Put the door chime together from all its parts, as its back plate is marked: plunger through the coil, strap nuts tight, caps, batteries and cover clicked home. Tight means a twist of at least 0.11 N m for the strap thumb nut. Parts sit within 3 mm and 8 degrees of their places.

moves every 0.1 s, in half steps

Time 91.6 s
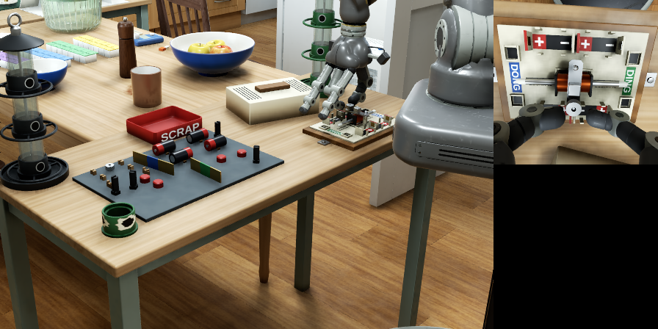C524 R560645656497600497428496431023t500476658i530625657m500522660r470623658e594496608

R501500484
R518504501
R516502506t500505498
R506500504
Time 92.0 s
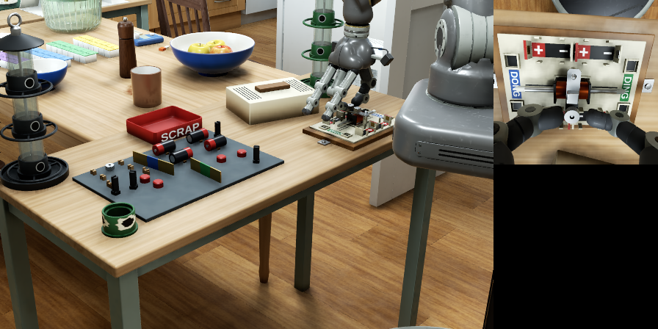C524 R561645654497600497428496431024t500475658i530625657m500522660r470623658e595496608

hold
Rt500500501
R500496500t500498500m500502500
R495478498
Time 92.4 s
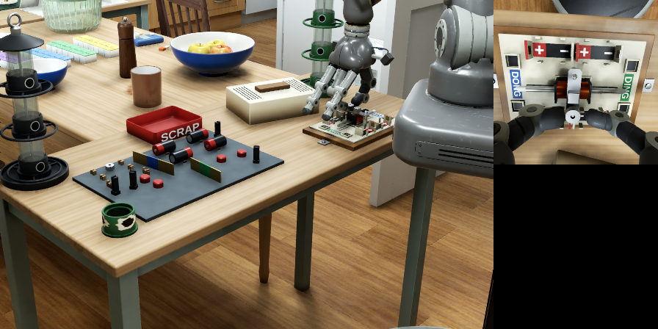C524 R561645654497600497428496431024t500475658i530625657m500523660r470623658e595495607

R481460491500502500500t500498500m500502500
R445468472500512500500
R409486456500522500500
R390498449500528500500
